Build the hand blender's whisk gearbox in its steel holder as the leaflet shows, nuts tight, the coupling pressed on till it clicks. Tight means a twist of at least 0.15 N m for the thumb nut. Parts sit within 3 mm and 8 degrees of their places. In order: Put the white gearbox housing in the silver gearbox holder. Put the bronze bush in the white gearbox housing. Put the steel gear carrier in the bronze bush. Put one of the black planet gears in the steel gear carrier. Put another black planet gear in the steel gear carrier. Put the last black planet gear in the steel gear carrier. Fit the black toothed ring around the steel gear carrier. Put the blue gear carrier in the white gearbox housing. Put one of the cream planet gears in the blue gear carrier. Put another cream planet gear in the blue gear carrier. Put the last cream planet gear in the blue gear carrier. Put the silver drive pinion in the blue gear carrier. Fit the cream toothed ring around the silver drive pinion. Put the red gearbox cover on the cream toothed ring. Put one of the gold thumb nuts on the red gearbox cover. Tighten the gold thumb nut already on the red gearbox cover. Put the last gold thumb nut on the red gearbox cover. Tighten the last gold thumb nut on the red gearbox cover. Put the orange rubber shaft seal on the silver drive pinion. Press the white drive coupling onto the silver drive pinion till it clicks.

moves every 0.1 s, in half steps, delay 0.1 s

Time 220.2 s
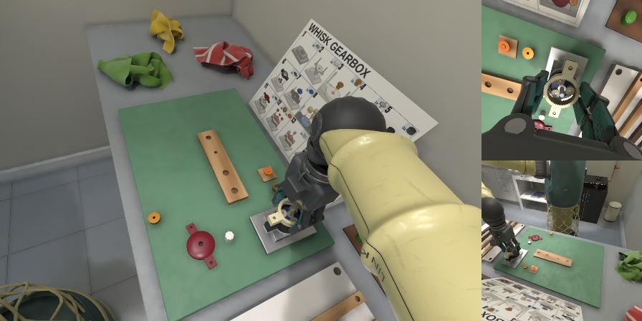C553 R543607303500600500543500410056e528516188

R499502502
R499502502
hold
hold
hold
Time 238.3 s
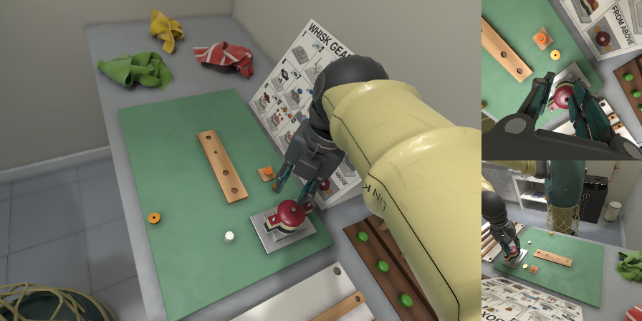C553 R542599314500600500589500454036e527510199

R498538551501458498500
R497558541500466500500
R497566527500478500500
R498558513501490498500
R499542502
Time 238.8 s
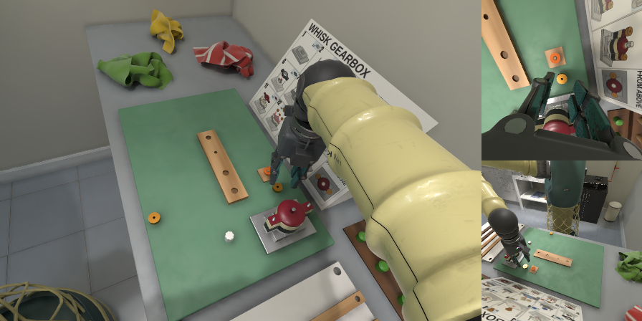C553 R542611326499600499599501489036e528516212

R498528499
R498514499
hold
hold
hold
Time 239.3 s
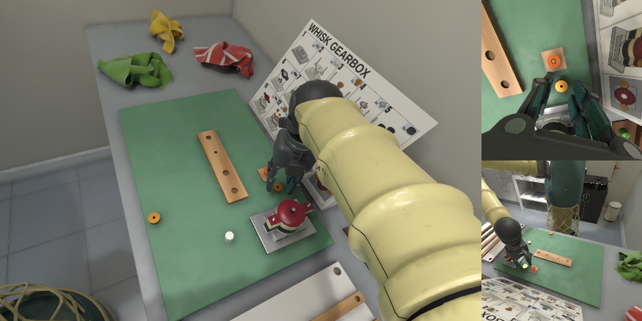C553 R542618327500600500600500490036e528519214

R500500500
hold
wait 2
R499510502
R497520501
R497522501
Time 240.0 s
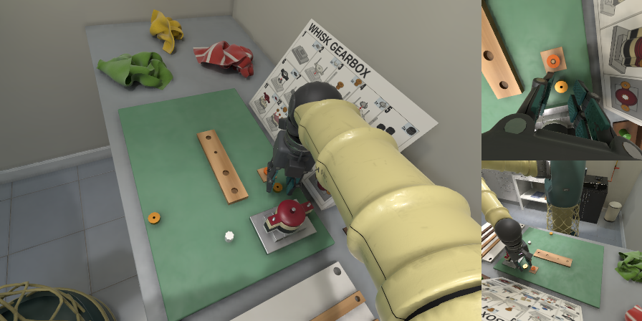C553 R542620327500600500600500490036e529520214

R500516500
R500508500
hold
hold
R498498503500500500490
hold
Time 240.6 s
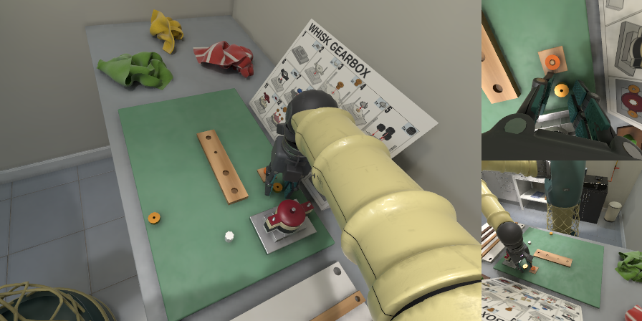C553 R542623327500600500600500490036e529521215

hold
R499500497
R499500497500500500488
R500498500
R498498503
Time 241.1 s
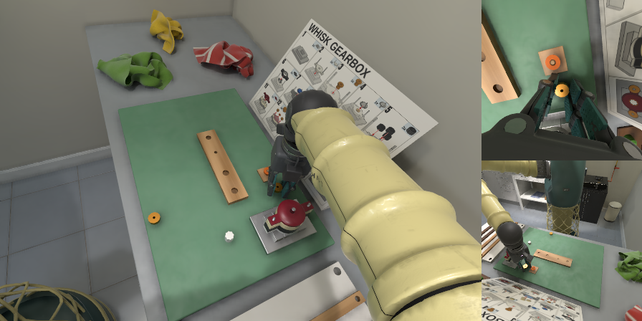C553 R541623327500600500600500490020e529521215

R499498502
R500500500500500500494
hold
hold
hold
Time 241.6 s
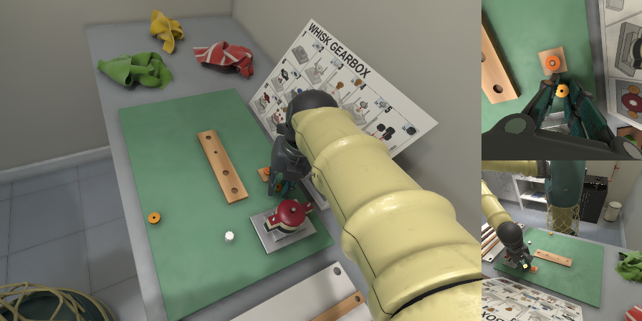C553 R541623327500600500600500490020e529522215

R498478499
R499458497500496500500
R502448494500478500500
R504450491500458500500
R507450486500438500500
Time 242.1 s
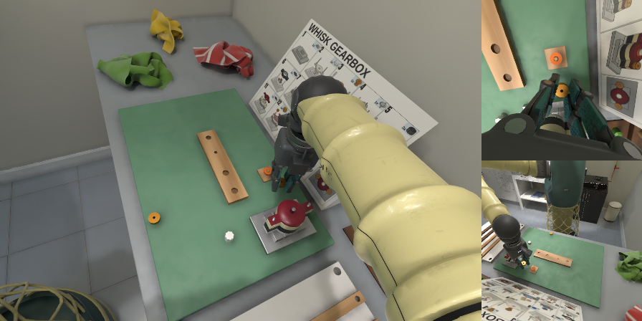C553 R542614326500600500600500502020e528519213

R510452480500424500500
R511454479498418499500
R511458479498418499500e504506472
R511466479498418499500
R513476477500416500500
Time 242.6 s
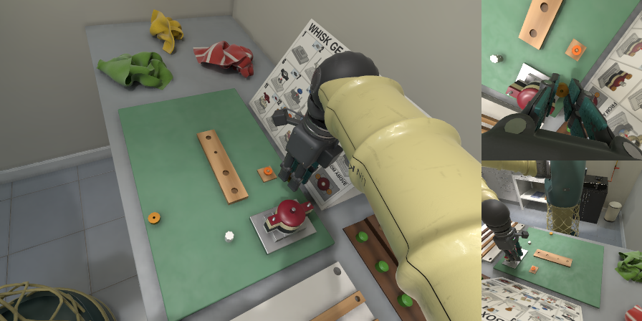C553 R545602320500600500572499569020e529518204

R511482476499416502500
R510486478497416501500
R511490479498418499500
R510492480500418500500
R511492479500416500500
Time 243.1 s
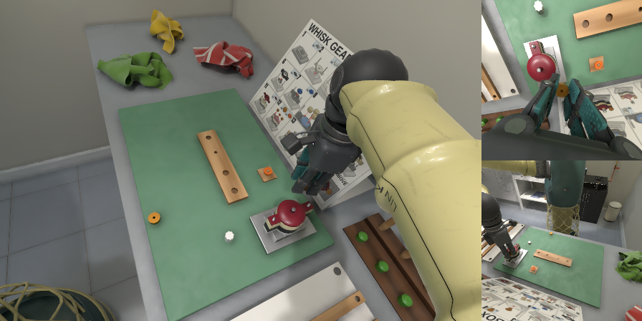C553 R549598314500600500501500600020e530520197

R511494479498416499500
R510496480498422499500
R508498481500428500500
R507502486500440500500
R505508489500454500500
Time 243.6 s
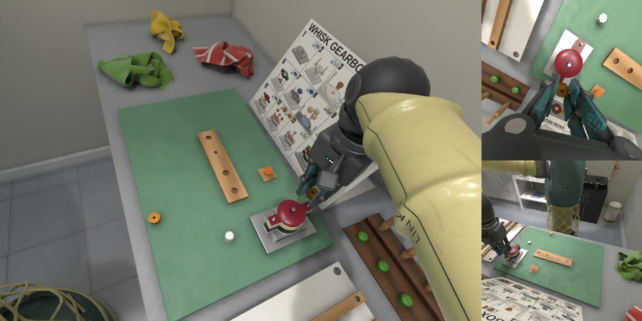C553 R552597308500600500433500574020e530523191

R503516495500474500500
R501520498500490500500
R498512499
R498502499
hold
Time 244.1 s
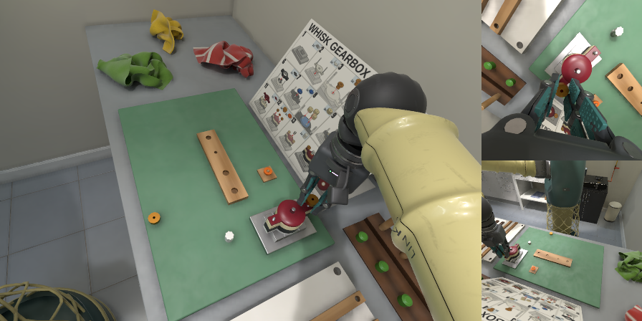C553 R552601307499600500421500562020e531525190

hold
hold
R499500502500498500500
hold
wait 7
R500504500
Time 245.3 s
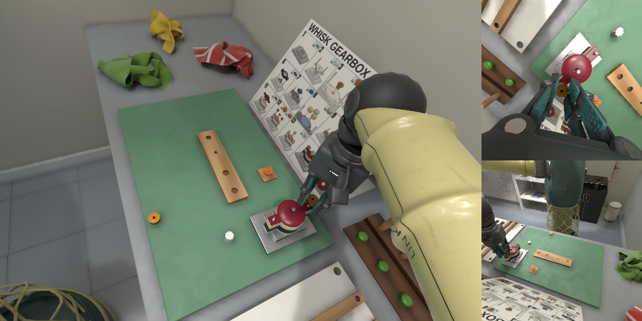C553 R552600307499600500421500561020e531525190

R501508498e501508498
R501508498e501508498
R500506500e501506498
Re502506501
hold
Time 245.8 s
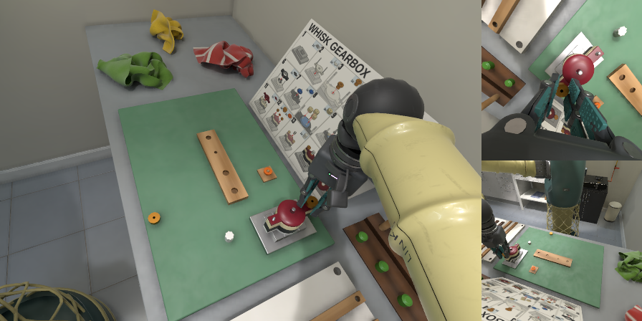C553 R553602307499600500421500561020e531527190

hold
R497498501
hold
hold
hold
R500504500
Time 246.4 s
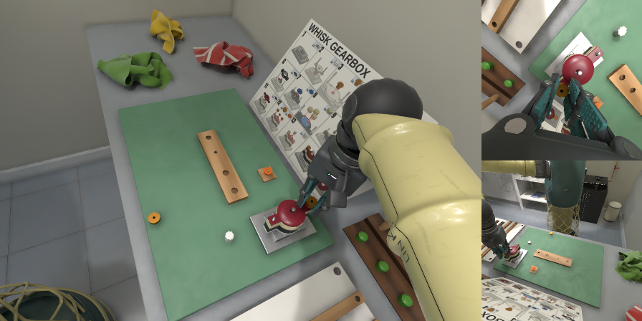C553 R553602307499600500421500561020e531527190

R500506500
R498504503
R497500501
R498500499
hold
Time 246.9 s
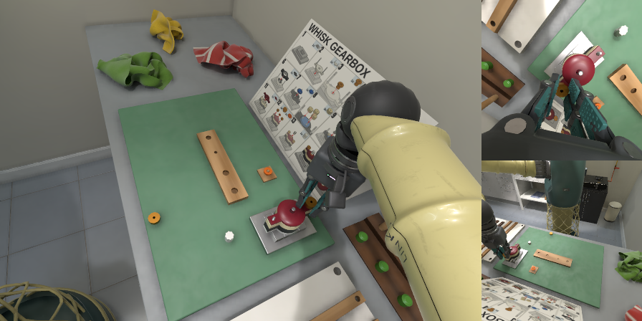C553 R553603307499600500421500561020e531527190

R499500502
R500500500
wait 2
R498500499500532500500
R497500501500564500500
R497500501500584500500
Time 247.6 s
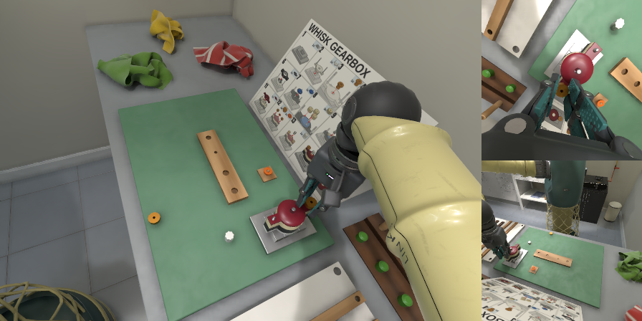C553 R553603307499600500432499574020e531527190

R499500502500596500500
R499500502500600500500
R500500500500600500500
R499500502500600500500
R498500503500602500500e498492503
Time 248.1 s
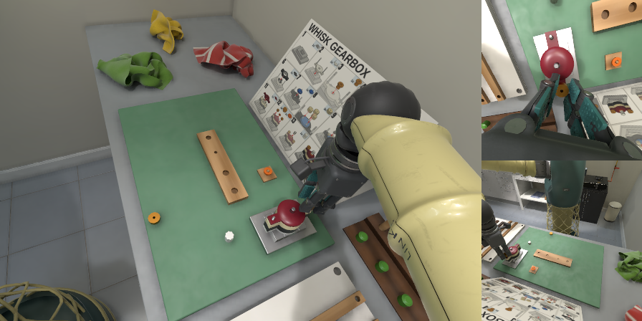C553 R553603307500600500518500598020e530524191

R498500503500602500500
R499500502500600500500
R497500501500600500500
R497500501500602500500
R500500500500600500500
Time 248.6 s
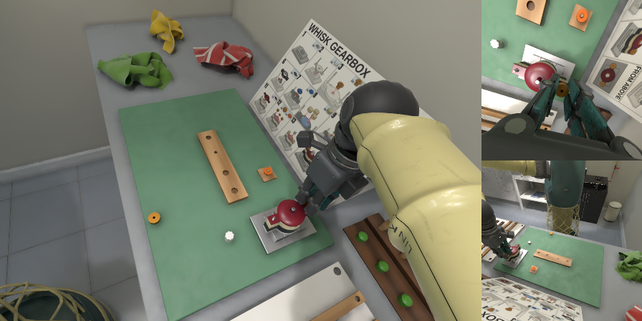C553 R553603307500600500591500540020e530520192

R500500500500602500500
R499500502500602500500e497490501
R500500500500602500500
R500500500502602501500
R498500499502600501500
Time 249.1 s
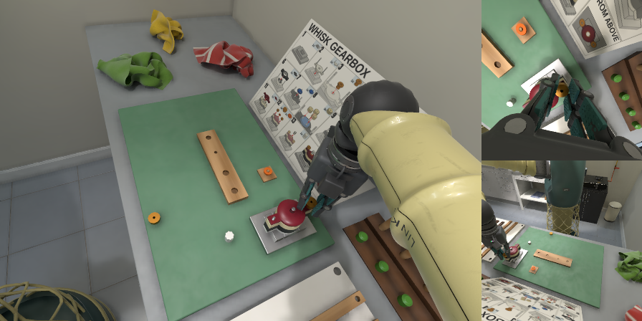C553 R553603307500600500585500447020e529516193

R498500499500600500500
R500500500500602500500
R499498502500602500500
R499498502500600500500
R499498502501600498500e495486504
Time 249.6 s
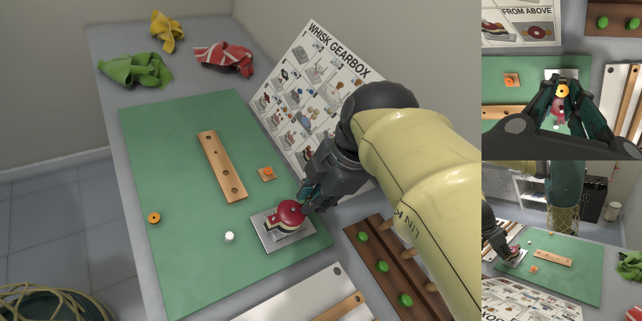C553 R553604307500600500504500400020e527510195

R500498500501602498500
R499498502502602501500
R498498503502600501500
R498498503501600498500
R499498502501592498500
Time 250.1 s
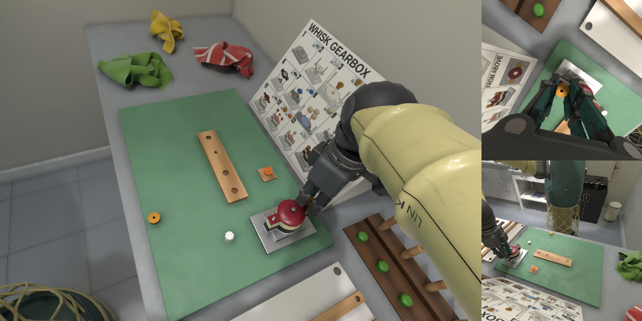C553 R553604307500600500420500441020e525505197

R500498500500578500500
R500498500500550500500
hold
R498498499
hold
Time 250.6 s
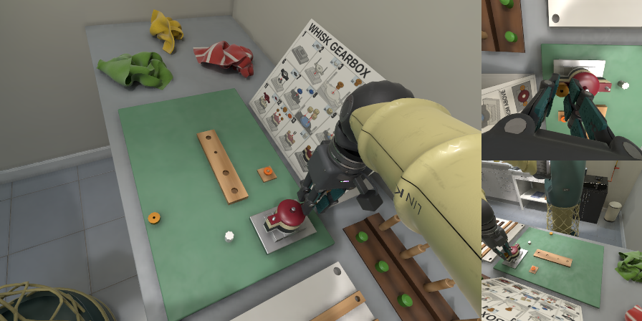C553 R553604307500600500401500485020e523500200

hold
hold
R500498500500502500510
R500498500500502500507
hold
hold
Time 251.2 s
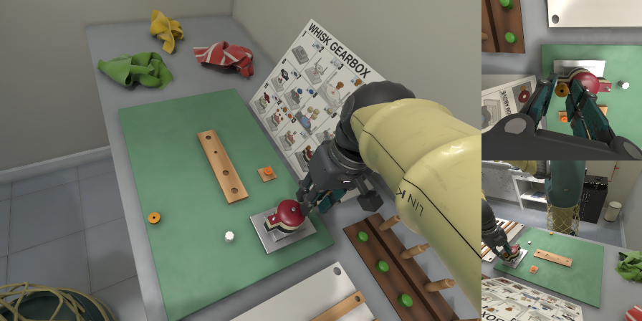C553 R553603307500600500401500485027e523500199

R497500501
hold
R498500499500488500500
R500500500500460500500
R499500502500430500500
R499502502498410499500
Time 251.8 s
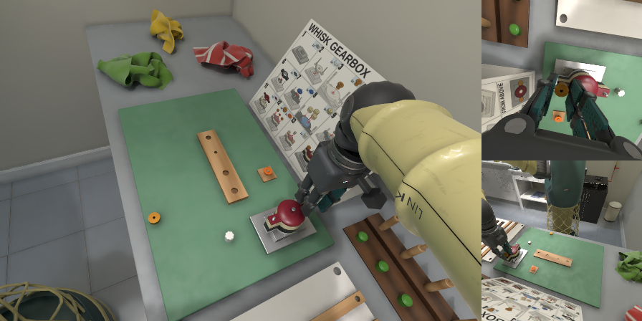C553 R553604307500600500406500465027e523501199

R500500500498400499500
R498500499500398500500
R498498499500396500500
R499498502500394500500
R499500502500396500500
